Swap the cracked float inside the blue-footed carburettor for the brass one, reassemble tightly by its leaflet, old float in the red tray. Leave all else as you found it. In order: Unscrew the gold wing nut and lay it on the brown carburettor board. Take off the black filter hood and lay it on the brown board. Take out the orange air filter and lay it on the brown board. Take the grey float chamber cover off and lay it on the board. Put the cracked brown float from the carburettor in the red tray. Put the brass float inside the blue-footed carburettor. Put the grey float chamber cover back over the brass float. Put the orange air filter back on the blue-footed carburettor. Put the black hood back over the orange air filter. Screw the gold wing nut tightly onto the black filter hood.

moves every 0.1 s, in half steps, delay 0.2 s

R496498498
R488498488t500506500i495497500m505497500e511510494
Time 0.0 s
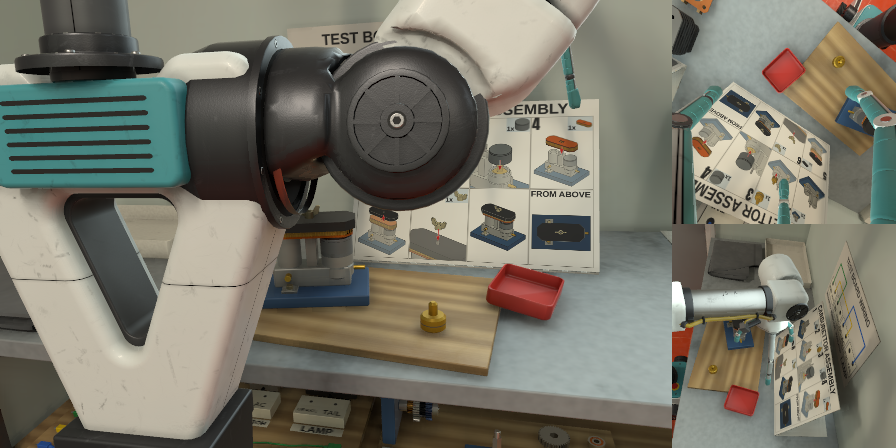C518 R559520444500600500402500521175t500404700i583548700m417548700e572440355

R473498471t500512500i490494500m510494500e523518481
R455498447t500511500i490494500m510494500e538530466
R437496424t500511500i491495500m509495500e542532452
R432496419t500511500i490495500m510495500e532526450
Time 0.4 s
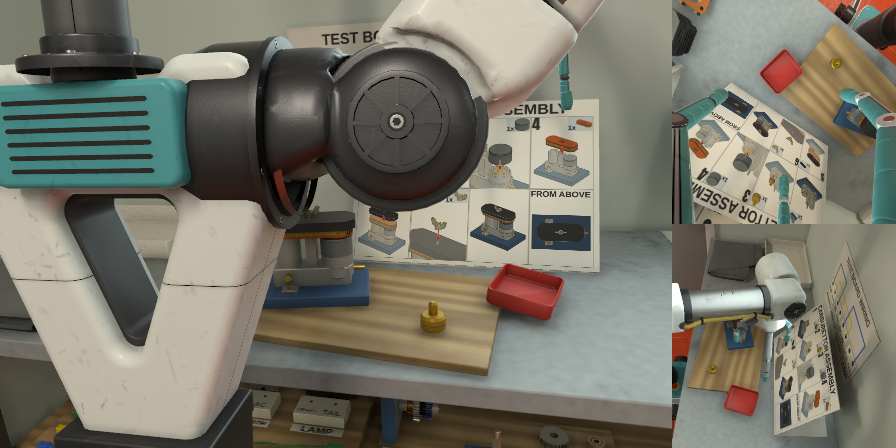C518 R557520443500600500402500521165t500411700i577544700m423544700e573441354

R440496431t500511500i491495500m509495500
R457498452t500511500i491495500m509495500
Rt500511500i491494500m509494500
R488498488t500511500i491494500m509494500
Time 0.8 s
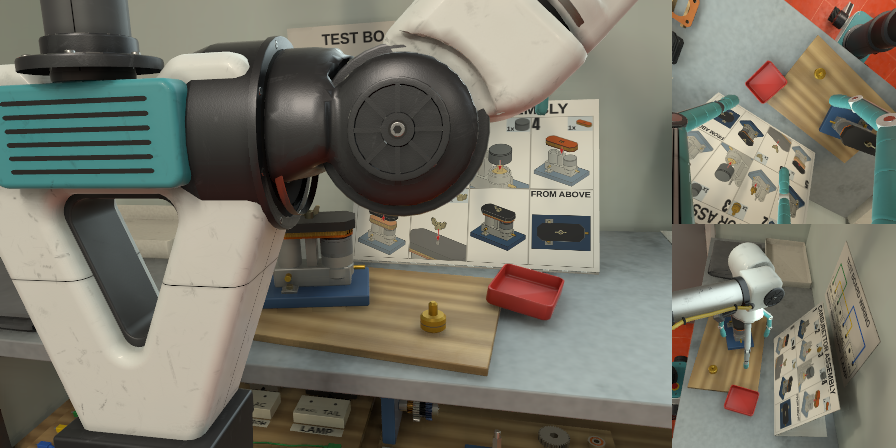C518 R547520430500600501402500521131t500428700i563536700m437536700e577444346

Rt500511500i490494500m510494500
Rt500511500i490495500m510495500
Rt500511500i490495500m510495500
Rt500512500i490494500m510494500
